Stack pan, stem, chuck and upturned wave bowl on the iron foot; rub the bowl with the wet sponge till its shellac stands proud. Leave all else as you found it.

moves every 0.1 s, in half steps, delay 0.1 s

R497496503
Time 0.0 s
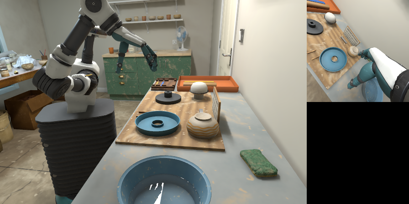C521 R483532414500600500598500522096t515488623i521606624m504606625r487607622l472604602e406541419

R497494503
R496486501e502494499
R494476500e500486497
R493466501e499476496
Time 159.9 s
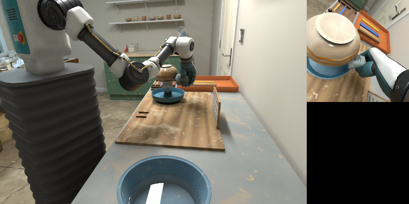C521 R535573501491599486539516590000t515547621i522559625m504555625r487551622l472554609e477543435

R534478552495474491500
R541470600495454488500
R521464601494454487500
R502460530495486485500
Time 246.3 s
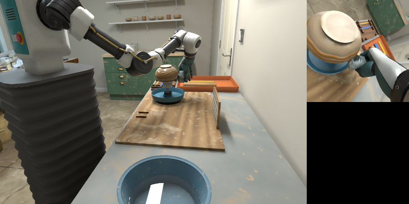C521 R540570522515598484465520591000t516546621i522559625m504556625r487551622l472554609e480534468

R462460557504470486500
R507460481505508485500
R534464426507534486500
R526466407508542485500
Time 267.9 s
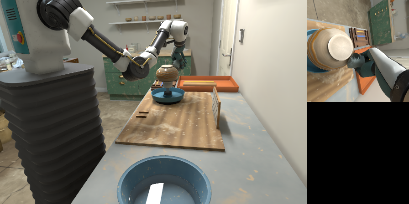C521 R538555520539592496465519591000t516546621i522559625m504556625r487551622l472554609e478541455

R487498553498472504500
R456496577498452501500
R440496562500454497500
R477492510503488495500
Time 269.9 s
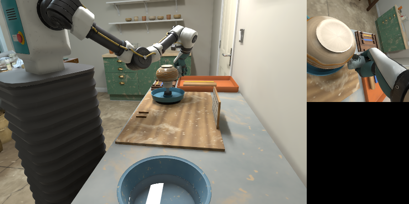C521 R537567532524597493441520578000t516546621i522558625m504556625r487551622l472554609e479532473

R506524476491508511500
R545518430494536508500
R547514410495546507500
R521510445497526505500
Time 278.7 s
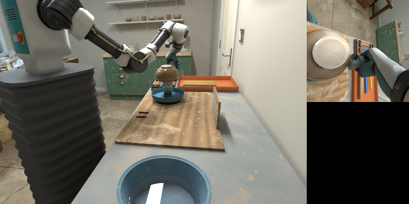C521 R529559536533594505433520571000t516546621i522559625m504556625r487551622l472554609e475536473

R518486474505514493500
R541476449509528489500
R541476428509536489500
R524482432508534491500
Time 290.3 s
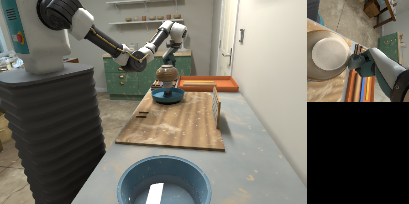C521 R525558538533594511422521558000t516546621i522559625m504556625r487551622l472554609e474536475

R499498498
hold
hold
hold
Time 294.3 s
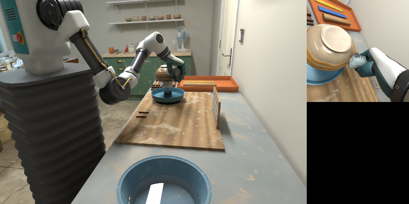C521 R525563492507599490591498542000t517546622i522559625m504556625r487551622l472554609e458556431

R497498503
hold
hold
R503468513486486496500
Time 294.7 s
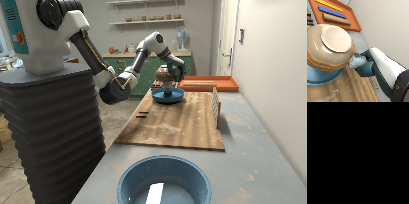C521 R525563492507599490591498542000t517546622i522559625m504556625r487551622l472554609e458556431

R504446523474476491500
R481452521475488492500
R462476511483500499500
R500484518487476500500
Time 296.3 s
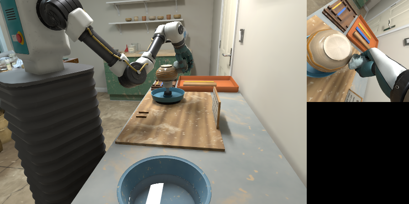C521 R538556513522595478524517596000t517546621i522559625m504555625r487551622l472554609e473545455

R484486456499524493500
R469488424499544493500
R461492436499542493500
R487492488499508496500
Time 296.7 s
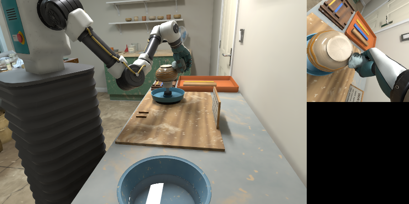C521 R533554502520594473545516588000t517546621i522559625m504555625r487551622l472554609e470549446

R518492543497472500500
R525496576497454503500
R513506573501456504500
R506508516502488506500
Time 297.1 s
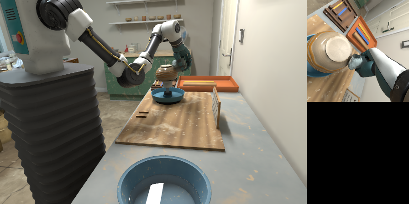C521 R537554512525594476526517595000t517546621i522559625m504555625r487551622l472554609e472547453

R504508449502524509500
R488518413505544512500
R477530417506540516500
R502538477507508520500
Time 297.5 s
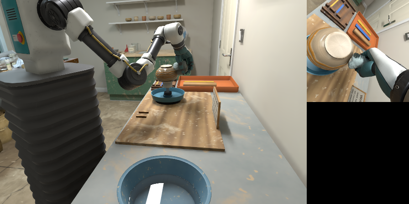C521 R536558503514596476539517590000t517546621i522559625m504555625r487551622l472554609e474546444

R538542541505474522500
R536542588505456522500
R508540596506456519500
R492532533506484516500
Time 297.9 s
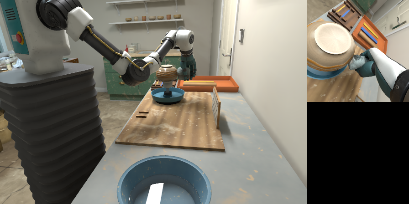C521 R540568511502598481520518596000t517546621i522559625m504555625r487551622l472554609e478542448

R488524449505522512500
R472518406502542509500
R454510416502540506500
R482506479501510504500
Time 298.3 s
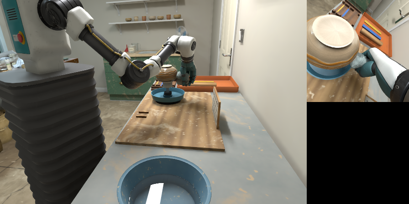C521 R536573503490598484532518593000t517546621i522559625m504555625r487551622l472554609e478543440

R522502547501476502500
R529496596500456500500
R511492599499454498500
R500492534499484498500
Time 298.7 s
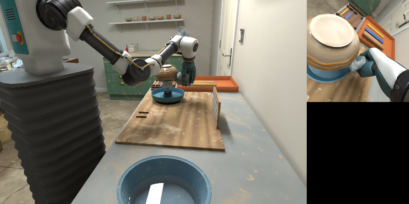C521 R538574512492598484517518597000t517546621i522559625m504555625r487551622l472554609e478542447

R497494450499520496500
R480490406498540494500
R464484412499542493500
R489480478498512491500
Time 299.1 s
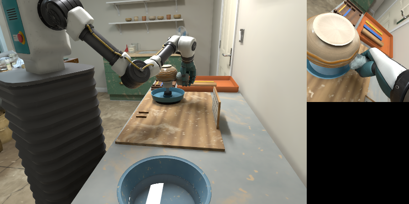C521 R535573501492598484534518592000t517546621i522559625m504555625r487551622l472554609e477543434

R529478549497474490500
R532470602497454490500
R512466606497454487500
R498460538497484484500
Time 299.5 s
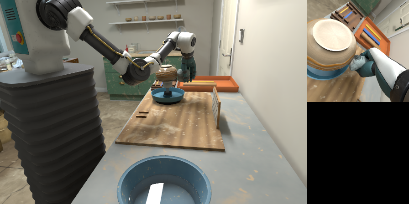C521 R540568513502598481516518597000t517546621i522559625m504555625r487551622l472554609e478542449

R495460451497520484500
R479460408497540484500
R461466415497540484500
R464480452497528490500
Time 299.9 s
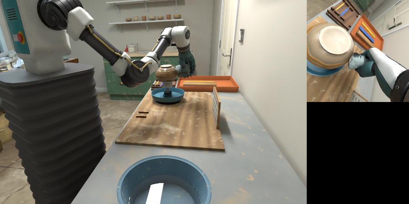C521 R537560502511597477534518592000t517546621i522559625m504555625r487551622l472554609e476544440

R477492485497514497500
R491498502
hold
R497498500
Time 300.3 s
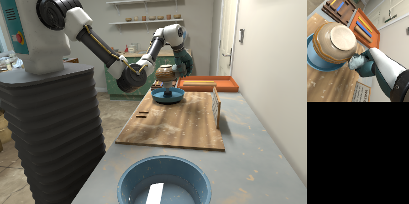C521 R534560500511596476540518590000t517546621i522559625m504555625r487551622l472554609e475545437

R496496498500502500500
hold
hold
hold
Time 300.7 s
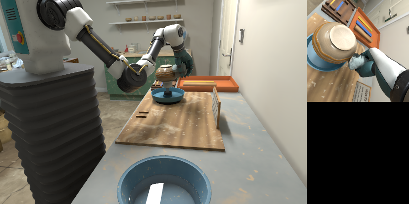C521 R534560500510596476541518589000t517546621i522559625m504555625r487551622l472554609e475545437

hold
R511482528499492493500
R519468553500486487500
R510472567501484486500
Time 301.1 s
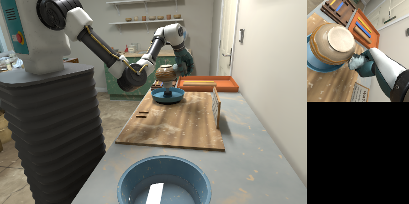C521 R536558503514596476538517591000t517546621i522559625m504555625r487551622l472554609e475546440

R496484556502488487500
R481488506501512489500
R473488450499538490500
R460492429500548494500
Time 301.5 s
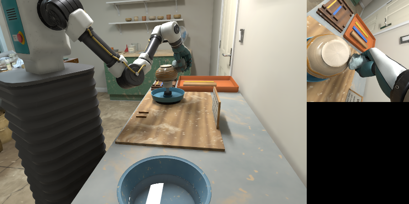C521 R536554509522595476541514590000t517546621i522559625m504555625r487551622l472554609e471547452

R456496443500542497500
R490498488500508503500
R531498534500472506500
R543502566501454504500
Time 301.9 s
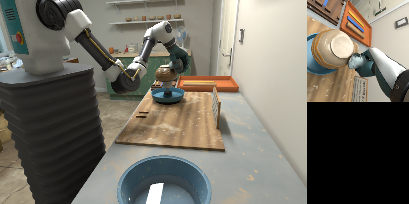C521 R533554502519595474552513584000t517546621i522559625m504555625r487551622l472554609e470549447

R529510570502456506500
R506508519502488506500
R488502455503524503500
R463498426502542499500
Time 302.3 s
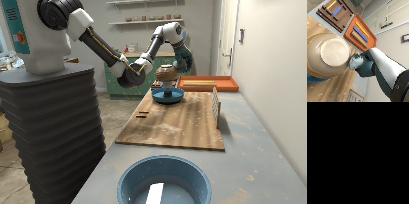C521 R536556507517596477544514589000t517546621i522559625m504555625r487551622l472554609e472547447

R453496435499540498500
R485490489497508497500
R525484544496472495500
R529488577495454494500
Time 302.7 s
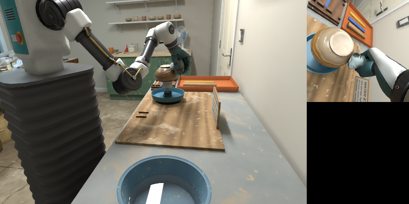C521 R534555502518595475550513586000t517546621i522559625m504555625r487551622l472554609e471549445

R513494576498456494500
R497496521499490496500
R485494461500524497500
R469498429500542500500
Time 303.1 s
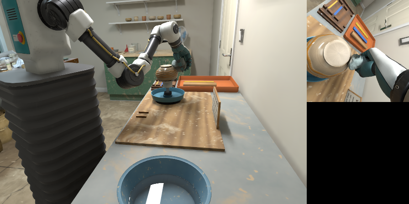C521 R536554510523594476539514591000t516546621i522559625m504555625r487551622l472554609e471548453

R462502438503540503500
R496506483504508507500
R539508533503472510500
R549516569503454513500
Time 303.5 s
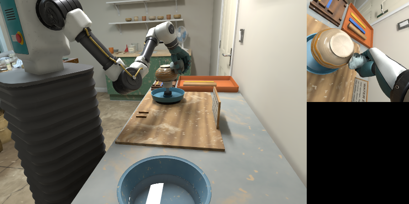C521 R533555501516595475551514585000t517546621i522559625m504555625r487551622l472554609e470550443

R533528575506458516500
R513540518508488519500
R494546444510524521500
R466548408510542521500
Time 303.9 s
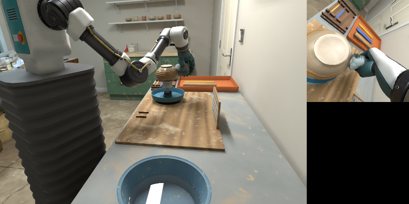C521 R539564507505598482538515591000t517546621i522559625m504555625r487551622l472554609e476544442

R449544422510540518500
R483536483507508515500
R530522548505472512500
R537512592503454510500
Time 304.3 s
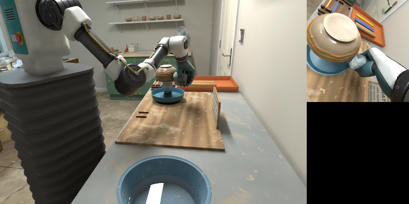C521 R534572499493599487546515588000t517546621i522559625m504555625r487551622l472554609e475544427

R516508592501458507500
R497504527501488502500
R484500448502524499500
R462498409502544499500
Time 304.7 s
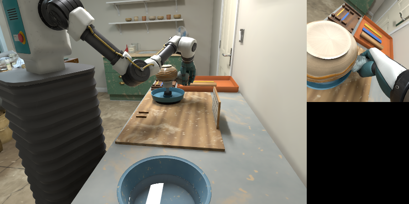C521 R537574508490599487533516593000t517546621i522559625m504555625r487551622l472554609e477544440

R451494424500540500500
R490494488499506498500
R537494550497472497500
R542488593497454497500
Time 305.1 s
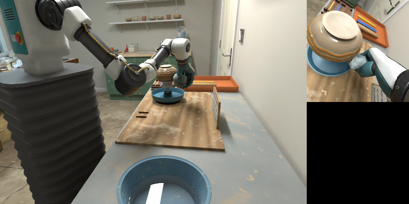C521 R536574502490599488540515590000t517546621i522559625m504555625r487551622l472554609e476544435

R521482592496456495500
R504478523495488491500
R490478443497524487500
R468476404495542485500
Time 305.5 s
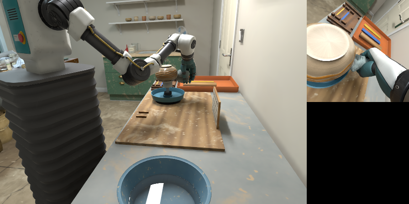C521 R539571508496599484532517593000t517546621i522559625m504555625r487551622l472554609e477543442

R454470418495538485500
R490462488494506487500
R533456556494472487500
R535456596494456487500
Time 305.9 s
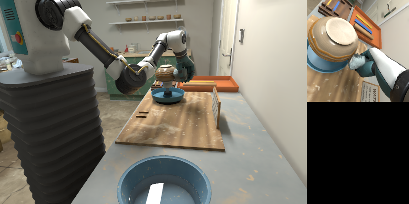C521 R537563502505598481540515590000t517546621i522559625m504555625r487551622l472554609e476544438

R511466596494458487500
R495478562495472491500
R492488525499486496500
R494494502
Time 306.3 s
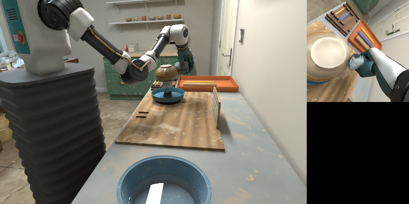C521 R539559516515597480521517596000t517546621i522559625m504555625r487551622l472554609e475543455

R496496498
hold
hold
hold
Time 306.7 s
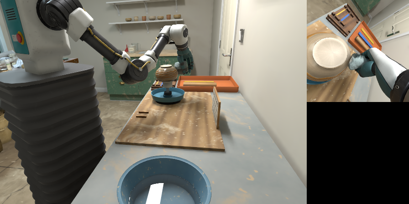C521 R539559516516597481520516597000t517546621i522559625m504555625r487551622l472554609e475543456

hold
R497496500
hold
R493490480499510496500
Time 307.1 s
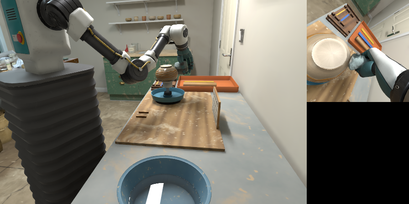C521 R539559516516597481520516597000t517546621i522559625m504555625r487551622l472554609e475543456

R484480445497530490500
R469476424497542487500
R452480425495546488500
R464484465495524491500
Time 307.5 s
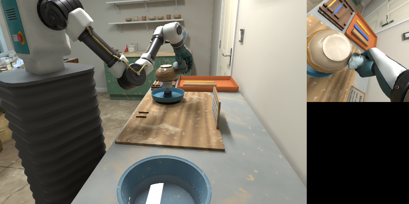C521 R535556504518595475542515589000t517546621i522559625m504555625r487551622l472554609e473546447

R503484521495486494500
R523486564496458495500
R518496582499450498500
R505502551
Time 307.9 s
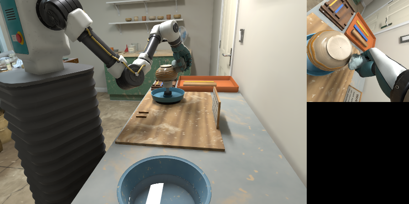C521 R536554512526594477528516595000t517546621i522559625m504555625r487551622l472554609e472547454

R498500486501508502500
R487500435501536504500
R472506421502544506500
R482508455502524506500
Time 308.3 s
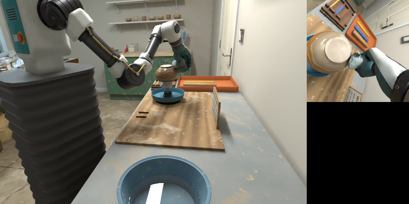C521 R535555506520595474539516591000t517546621i522559625m504555625r487551622l472554609e472547449

R517502514501488504500
R532498565500462503500
R517498588498452501500
R497496555499472496500
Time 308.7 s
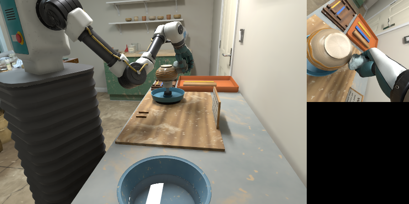C521 R538556510520595477529517594000t517546621i522559625m504555625r487551622l472554609e474546449

R488490486499508493500
R477488433499536493500
R462488422499546493500
R472490461498526494500
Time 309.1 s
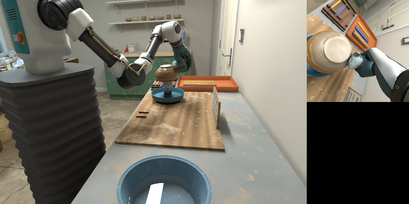C521 R535555506522594474537516591000t517546621i522559625m504555625r487551622l472554609e473547450

R507490518497488497500
R525494563498460501500
R518504582500452503500
R506510547501472504500
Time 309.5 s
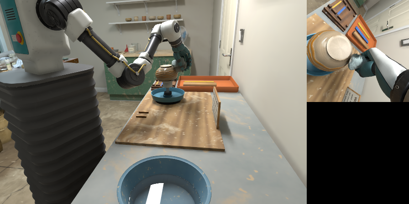C521 R536554510525594476528517595000t517546621i522559625m504555625r487551622l472554609e472547451

R504508480502508509500
R497514426503536513500
R480524406505546515500
R489534444506528516500
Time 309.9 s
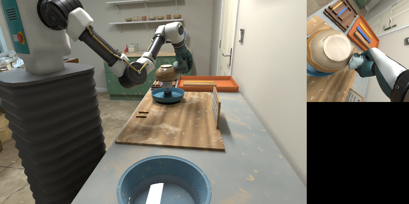C521 R537557505516596476535517592000t517546621i522559625m504555625r487551622l472554609e474545448

R523538512506490519500
R540540568505464522500
R524542598505452522500
R497538571506468519500
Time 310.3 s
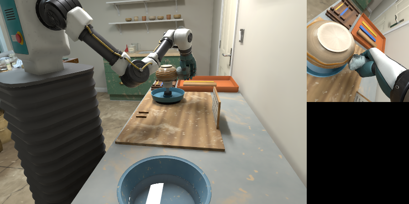C521 R541568512502598481519519596000t517546621i522559625m504555625r487551622l472554609e478541452

R488528492505504515500
R479520423503534510500
R461514402502546506500
R466508442503528503500
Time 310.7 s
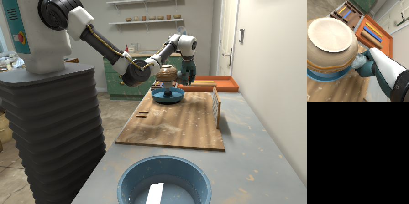C521 R537573505492598483529518594000t517546621i522559625m504555625r487551622l472554609e478542444

R506504513501492502500
R531500573500464503500
R519494602498452501500
R501492572499466498500
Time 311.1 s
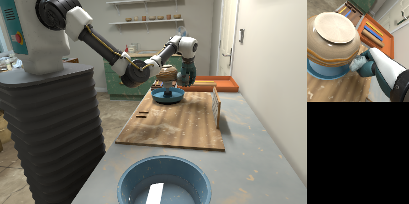C521 R539574512491598483516518597000t517546621i522559625m504555625r487551622l472554609e479541451

R496492493500502497500
R487492424499534496500
R468486401499546493500
R473482441499530493500
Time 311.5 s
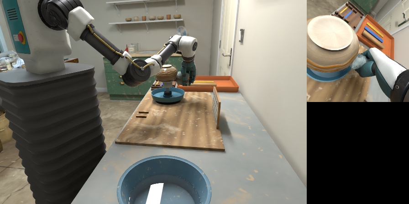C521 R537573505492598483527519594000t517546621i522559625m504555625r487551622l472554609e478542445

R513480515498492491500
R537476577495462488500
R523468610497450487500
R504462578495468485500
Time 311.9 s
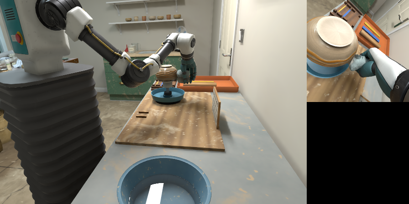C521 R540569512502598482517518597000t517546621i522559625m504555625r487551622l472554609e478542452

R496458493495504485500
R486460425497532484500
R467462407497542484500
R461472433497534487500
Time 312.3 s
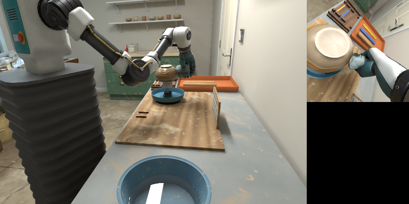C521 R539562506509597478528518594000t517546621i522559625m504555625r487551622l472554609e477543447

R471486469498520494500
R485496495499510498500
hold
hold
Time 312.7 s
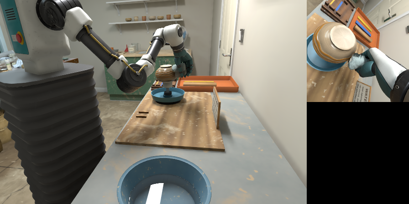C521 R534560499510596476542518589000t517546621i522559625m504555625r487551622l472554609e475545436

hold
R496496498
hold
hold
